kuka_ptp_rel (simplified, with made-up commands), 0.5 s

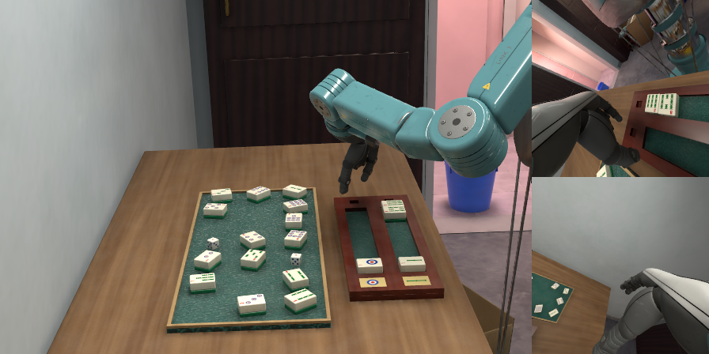R joints 124 -2 -59 66 68 -114 61, 470 24 1391, 0 0 -100, 100 0 0, 96, tips 15 -12 123, 21 106 124, 4 106 125. L joints 32 39 -37 99 78 -76 -78, 423 171 871, 20 -5 -98, 28 96 1, 38, tips 15 -10 125, 15 -83 126, 6 -43 74. Torso joints 358. Base. Camera 33 1584 1424, 35 -87 -35, -93 -36 -5

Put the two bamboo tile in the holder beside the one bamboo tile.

R: PTP_REL {A1 0.06, A2 -0.03, A3 0.01, A4 -0.12, A5 0.00, A6 0.01, A7 -0.07}
L: PTP_REL {A1 -1.78, A2 -14.04, A3 3.31, A4 -0.01, A5 -43.39, A6 6.54, A7 56.36}
